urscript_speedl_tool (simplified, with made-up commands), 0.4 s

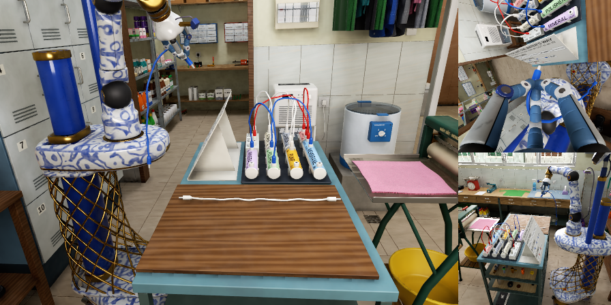R -145 70 1021, 26 74 62, -71 58 -40, 0, tips 0 -8 148, 5 4 147, -8 7 148. Base. Camera 1345, -1 37 93, 100 4 0

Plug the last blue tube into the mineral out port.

speedl(in_tool([0.000, 0.000, 0.000, 0.00, 0.00, 0.00]), a=5)
rq_move(255)
set_thumb([0.000, 0.000, 0.000])
set_index([0.000, 0.000, 0.000])
set_middle([0.000, 0.000, 0.000])
set_base([0.000, 0.014, 0.000])
